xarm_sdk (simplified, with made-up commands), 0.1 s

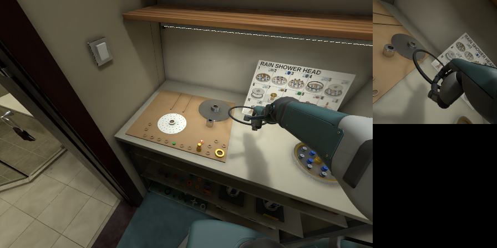R 511 18 124, 7 1 -100, 100 0 7, 0, tips 17 38 105, 19 53 108, 7 45 63. Base. Camera 18 193 581, 68 17 -71, 24 -97 0
arm.set_servo_cartesian([510.6, 17.5, 123.5, 175.8, -0.4, 89.8])
arm.set_gripper_position(0)
arm.move_thumb(17.3, 38.3, 104.6)
arm.move_index(19.0, 53.5, 107.7)
arm.move_middle(6.7, 44.8, 63.0)
base.move(0.0, 0.0, 0.0)

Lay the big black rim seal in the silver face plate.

arm.set_servo_cartesian([493.8, -31.0, 124.4, 176.3, -0.3, 83.8])
arm.move_thumb(20.3, 50.3, 99.6)
arm.move_index(22.0, 38.5, 96.6)
